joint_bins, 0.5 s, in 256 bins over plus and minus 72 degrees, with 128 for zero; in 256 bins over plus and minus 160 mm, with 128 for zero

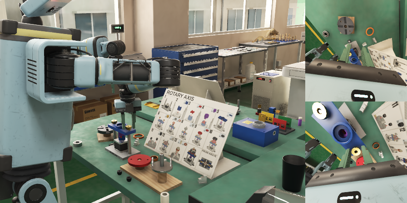R joints 94 23 -104 108 80 -76 -158, 375 -60 146, 0 1 -100, 90 -44 0, 33. L joints 97 32 -86 100 87 -93 -60, 454 128 260, 0 1 -100, 79 -62 0, 33. Torso joints 508. Base. Camera -389 -1135 643, 62 73 -28, 76 -65 -2

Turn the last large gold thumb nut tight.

127 128 129 128 127 127 138 44 128 128 128 128 128 128 128 75 128 128 128 128
